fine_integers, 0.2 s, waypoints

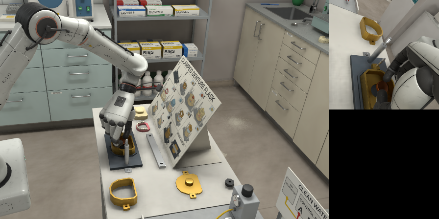R 531 78 40, -4 -3 -100, -70 -71 5, 11, tips 24 43 155, 25 86 157, 9 64 89, -14 61 79, -31 60 72. Base. Camera 225 -909 824, 37 77 -52, 91 -40 6
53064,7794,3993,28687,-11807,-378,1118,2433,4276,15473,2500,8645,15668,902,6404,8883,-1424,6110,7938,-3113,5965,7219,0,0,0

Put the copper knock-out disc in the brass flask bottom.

53328,7897,3193,28691,-11806,-383,0,2465,4972,15178,2616,7946,15360,905,6407,8874,-1446,6154,7905,-3027,5895,7311,-14,-16,-10
